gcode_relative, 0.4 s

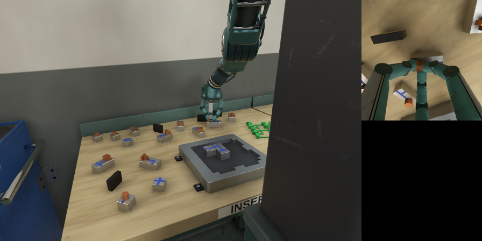R 585 -131 39, 0 0 -100, -86 -51 0, 6, tips 0 -18 151, 7 4 150, -7 4 150. Base. Camera -218 223 366, 90 -23 -36, -27 -96 -5

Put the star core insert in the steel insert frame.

G91 G1 X0.9 Y0.0 Z0.7 A0.0 B0.0 C0.0 S24.3
